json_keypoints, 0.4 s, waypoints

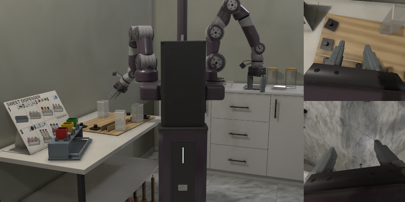R 54 -418 298, 0 0 -100, 92 40 0, 94. L 401 434 195, 15 64 -75, 92 -38 -13, 48. Base. Camera -1833 105 592, 98 3 -19, 3 -100 -1
{"right": {"points": [54.6, -417.7, 418.3, 2.1, -440.3, 298.3, 106.7, -394.8, 298.2]}, "left": {"points": [382.6, 357.4, 285.9, 432.2, 421.3, 190.9, 369.8, 447.0, 200.0]}, "base": [0.0, 0.0, 0.000]}

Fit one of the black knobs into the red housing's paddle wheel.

{"right": {"points": [54.7, -417.9, 418.1, 2.3, -440.4, 298.1, 106.8, -395.0, 298.1]}, "left": {"points": [500.0, 310.3, 228.3, 574.6, 373.3, 150.8, 517.2, 409.7, 155.0]}, "base": [0.2, 0.0, 0.000]}
